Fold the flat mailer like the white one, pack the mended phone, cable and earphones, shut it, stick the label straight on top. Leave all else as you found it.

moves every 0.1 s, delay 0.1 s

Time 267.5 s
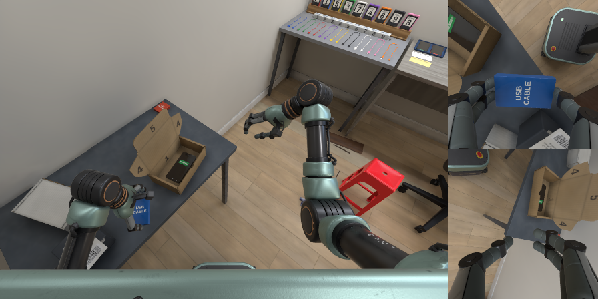C555 R526631364441580512422439516032t500475645i512524646m488523647e561617284 L434655305502599513513513402089t500555645i512449647m488449647e420625224 E500555

L520499555501517504500
L517499557498516503500
L517499556496516503500
L517498556494517502500
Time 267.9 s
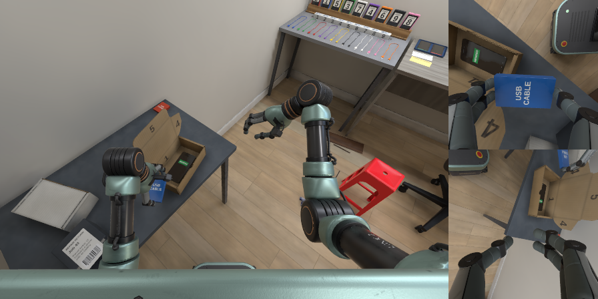C555 R525631364441580512422439516032t500475645i512524646m488523647e560617284 L442655325501599516488516402089t500555645i512449647m488449647e443630243 E500555

L517498555492516502500
L516500554492515501500
L515504549493513500500
L510513536496510500500
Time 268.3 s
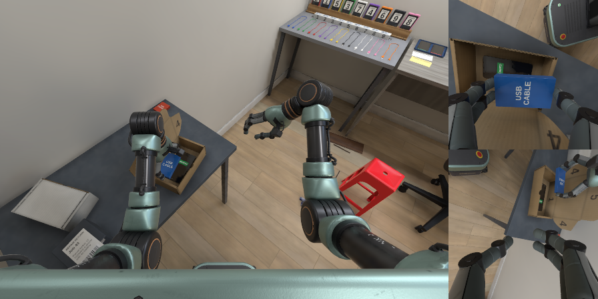C555 R526631364441580512422439516032t500475645i512524646m488523647e560617284 L449655348500600504466504406089t500555645i512449647m488449647e449623270 E500555

L505522519498506500500
L502530506
L500532500
L500532498
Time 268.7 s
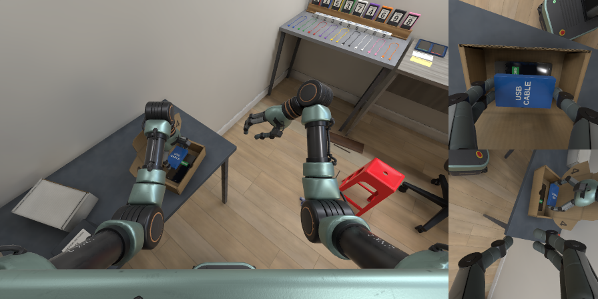C555 R526631363441579512422439516032t500475645i512524646m488523647e560617283 L452663359500600499456500410089t500555645i512449647m488449647e450618280 E500555

L500525499
L500518499
L500513499
L500508499
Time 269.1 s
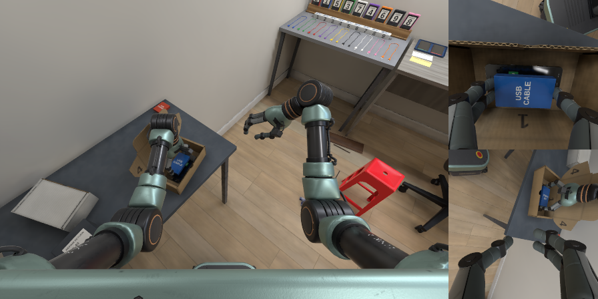C555 R526631363441579512422439516032t500475645i512524646m488523647e560617283 L452675359501600500456500410089t500555645i512449647m488449647e449619279 E500555

L499504499
L499501499
L500500499
hold
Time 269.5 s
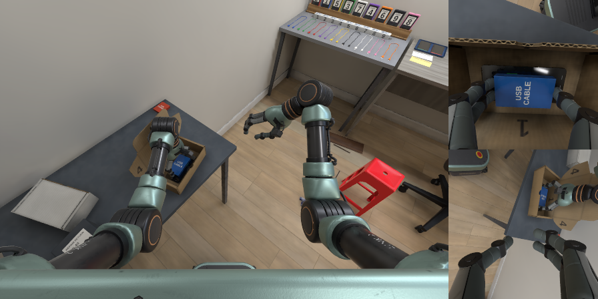C555 R526631363441579512422439516032t500475645i512524646m488523647e560617283 L452678359501600500456500410089t500555645i512449647m488449647e449619279 E500555

hold
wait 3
L499499498
hold
hold
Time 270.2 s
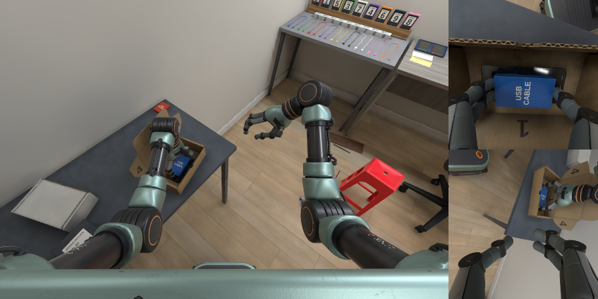C555 R526631363441579512422439516032t500475645i512524646m488523647e560617283 L452678359501600500456500410089t500555645i512449647m488449647e449619279 E500555

hold
Lt500495500i500503500m500503500
Lt500499500i500500501m500500501
Lt500501500i500499500m500499500
Lt500503500i500498500m500498500
Lt500504500i500497500m500497500
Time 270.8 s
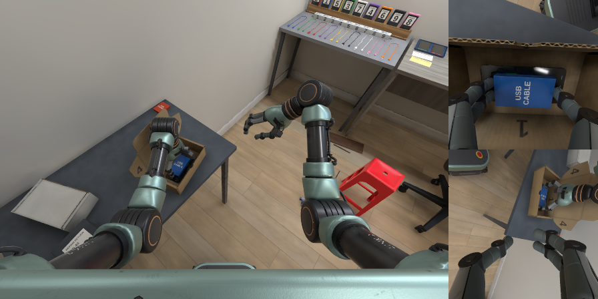C555 R526631363441579512422439516032t500475645i512524646m488523647e560617283 L452678359501600500456500410093t500557645i512447647m488447647e449619279 E500555

Lt500507500i500492500m500492500
Lt500509500i500489500m500489500
hold
Lt500503500
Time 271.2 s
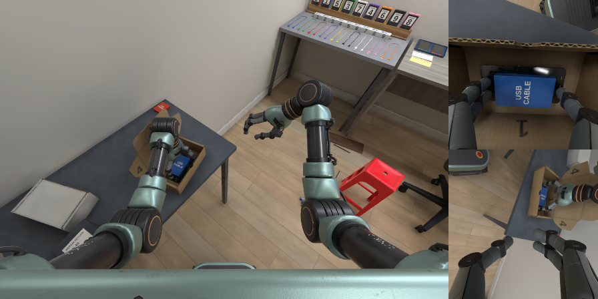C555 R526631363441579512422439516032t500475645i512524646m488523647e560617283 L452678359501600500456500410110t500566645i512438647m488438647e449619279 E500555

hold
hold
hold
L500498499
L500496499
